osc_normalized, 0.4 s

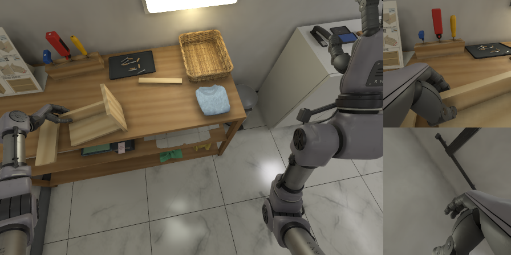R 525 -286 1330, 100 -5 -1, 2 14 99, 68, tips 14 5 124, 24 88 126, 5 88 125, -14 88 121, -37 89 109. L 585 573 837, 20 -48 -86, -93 -37 0, 19, tips 15 -28 124, 22 -62 125, 5 -62 125, -12 -65 121, -31 -63 109. Base. Head 0 66. Camera 220 0 1528, 41 0 -91, 0 -100 0

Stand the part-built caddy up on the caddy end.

[0.000, 0.000, 0.000, 0.000, 0.000, 0.000, -0.43, 0.000, 0.000, 0.000, 0.000, 0.000, 0.000, 0.000, 0.000, 0.000, 0.000, 0.000, 0.000, 0.000, 0.000, 0.000, 0.000, 0.000, 0.000, 0.000, 0.000, 0.000, 0.78, 0.000, -0.030, 0.001, -0.002, 0.018, 0.000, 0.000, -0.002, -0.004, 0.003, 0.030, 0.000, 0.008, 0.038, 0.000, 0.000, 0.000, 0.000, 0.000, 0.000]
